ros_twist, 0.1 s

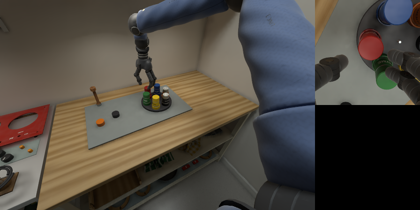R 867 -170 1003, 0 0 -100, -76 -64 0, 60, tips 0 -42 176, 15 40 178, -15 40 178. Base. Camera 139 -31 1433, 73 -23 -64, -30 -95 0

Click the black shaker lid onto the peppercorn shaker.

twist: {linear: {x: -0.090, y: 0.190, z: -0.002}, angular: {x: 0.00, y: 0.00, z: 0.00}}
gripper: {position: 0.070}
thumb: {thumb_x: 0.000, thumb_y: 0.000, thumb_z: 0.000}
index: {index_x: 0.000, index_y: 0.000, index_z: 0.000}
middle: {middle_x: 0.000, middle_y: 0.000, middle_z: 0.000}
cmd_vel: {linear: {x: 0.000, y: 0.000}, angular: {z: 0.00}}
